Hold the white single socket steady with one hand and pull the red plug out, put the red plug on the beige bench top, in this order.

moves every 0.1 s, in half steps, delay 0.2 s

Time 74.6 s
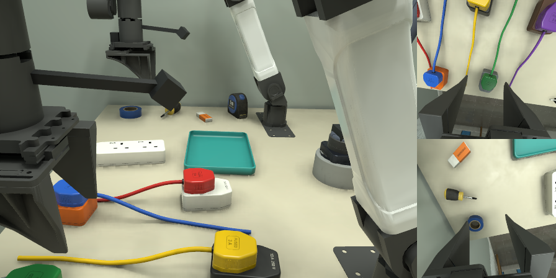C523 R461550458502600499504499400075 L467549310501600501504501400075

hold
R503500492500500502500 L500500500
R508500481499500506500 L500500504
R518500460501502512500 L501500506
R531498437500502520500 L501498508
R539494418501502526500 L503500512
R546494404501502530500 L502500518
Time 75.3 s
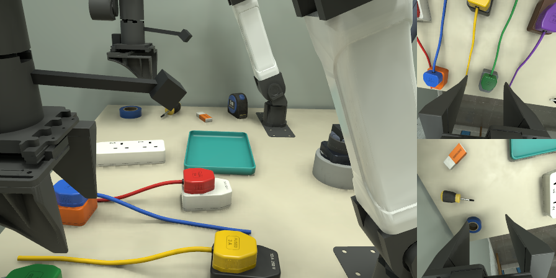C523 R464551452497600499503499400075 L467549311501600501504501400075

R551496399501502530500 L502500522500500498500
R555500397501502530500 L503500526
R557502395501504528500 L503500528502500498500
R557504393501504528500 L503500532
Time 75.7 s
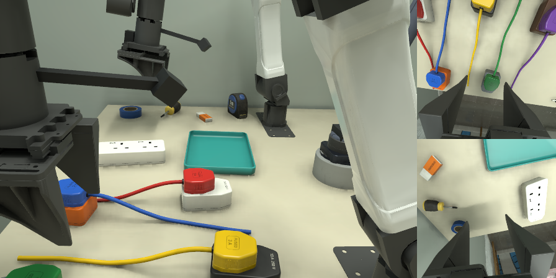C523 R471550435480598500503500400075 L467549314501600501504501400075

R557504391499502528500 L504500535502498498500
R557504391499502528500 L504502539
R555504391499502526500 L504502543
R556506389499502526500 L503502545502500496500
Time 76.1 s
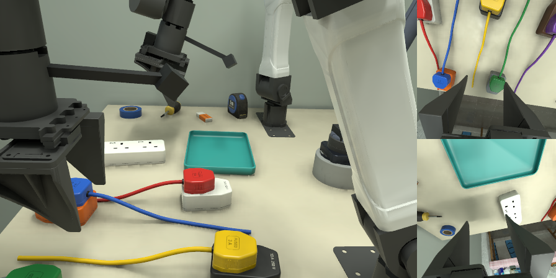C523 R481551416465594500502501400075 L467549319501600501504501400075

R555510391500502524500 L505502549
R555518391502502522500 L503502553502500496500
R552522391504502521500 L502502557
R548518386500502522500 L504502559502498496500
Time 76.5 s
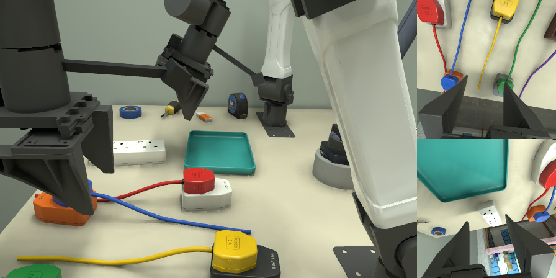C523 R490552397452588500500501400075 L468549326502600502504502400075

R550516387500502524500 L508502561504498496500
R552520389500502524500 L510502563
R551524397500502520500 L509504567502500496500
R545526410500502518500 L509508571502500496500
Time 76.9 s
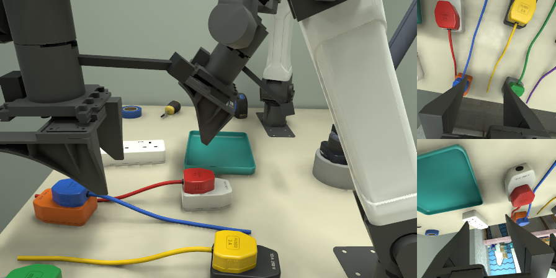C523 R498555378441581501499501400075 L469549336503600504505504400075

R535524429503502514500 L511510573502498496500
R527522449503502512500 L515510572502498496500
R518516466 L517512572504498496500
L517514570504500496500
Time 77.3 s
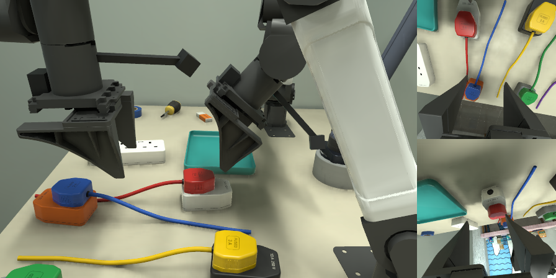C523 R505559365435576502498501400075 L471550347505600505506504400075

L516516562504500496500
L517516550
L513514533
hold
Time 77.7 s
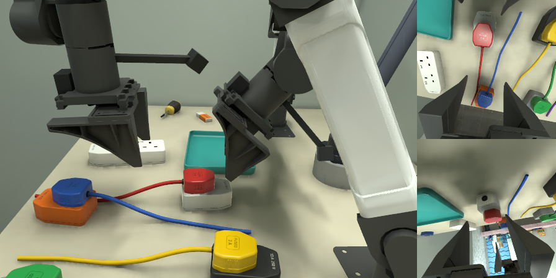C523 R506560363434575502498501400075 L474552357506600507506506400075

L507510511500498496500
L505508507
hold
R488508495501500506500 L506512505501500494500
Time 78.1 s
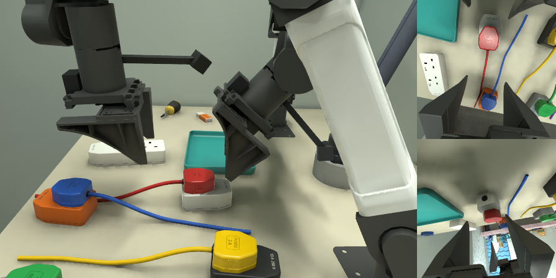C523 R506560363434575502498501400075 L475552359506600507507507400075

R471520491505500509500 L509518507499500492500
R463540492507500511500 L513528509497498486500
R460562498509500511500 L517536510498498480500
R465568504509502511500 L521542512496498476500
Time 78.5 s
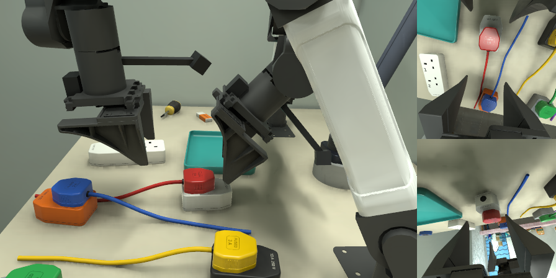C523 R503563363432573503498503400075 L476554360509599507507506400075

R475564507 L523542512496496476500
R485552509 L519534514498496478500
R489538507506500503500 L515526512498498484500
R491526507 L511518509499498488500
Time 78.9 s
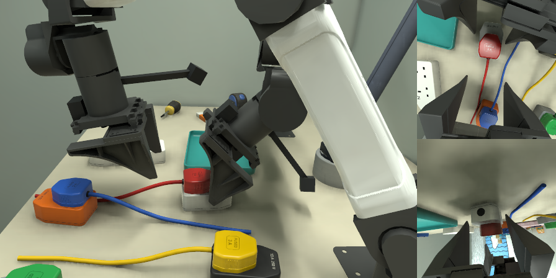C523 R499572362429570505497504400075 L479560361521598505509503400075

hold
hold
R493512507506500503460
R493512507506500503460
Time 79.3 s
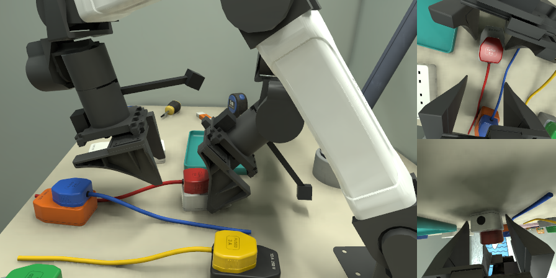C523 R499573362429570505497505400075 L480562361525597505510502400075

R495512508504500500460
R495512508504500500460
R495512508504500500490
R495512506504500500490
R495512506504500500490
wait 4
L514504503498502498500
L528504503496504500500
L546510505494506497500
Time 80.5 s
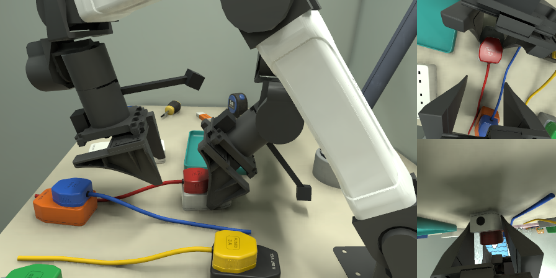C523 R499573362428569505498505400057 L480562361525597505510502400075

L556512504494508497500
L554514506496508500500
L548516507496506502500
L536518506496504502500
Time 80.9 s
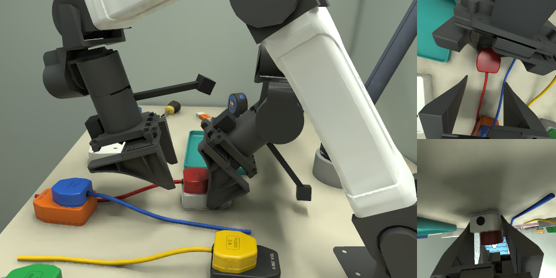C523 R499573362428569505498505400057 L487565362528596500506499400075

L528518503
L520514502
L514508501500502502500
hold
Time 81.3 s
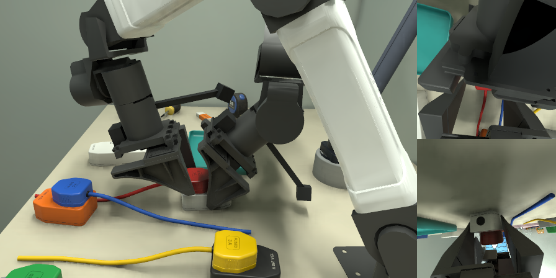C523 R499573362428569505498505400057 L493568363529596498504497400075

hold
L502496502
L502496502500500504460
L502496502500500504460
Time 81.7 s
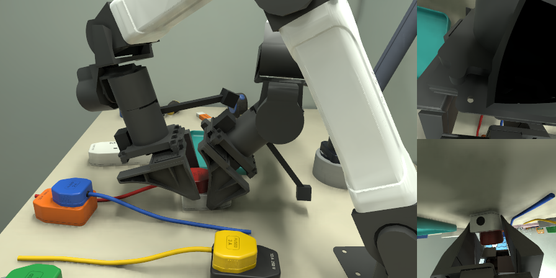C523 R499573362428569505498505400057 L495569363529596498503496400075

L500496502502500504460
L502498500502502502490
R497512508 L502498500500502500490
L502498500500502502490
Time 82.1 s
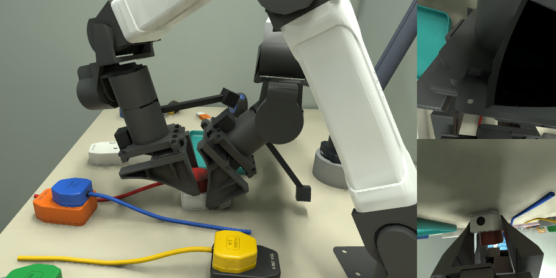C523 R498573362428569506496504400057 L494569363528596498504497400054

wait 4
L504498500500502500512
hold
hold
hold
L502494500500502502500
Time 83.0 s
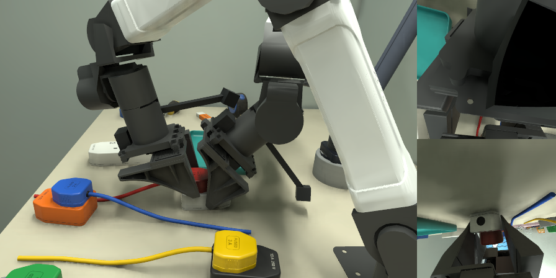C523 R498573362428569506497505400057 L494569363528596498504497400066

L500488500
L500484500
L500482500
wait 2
L496488504502502504460
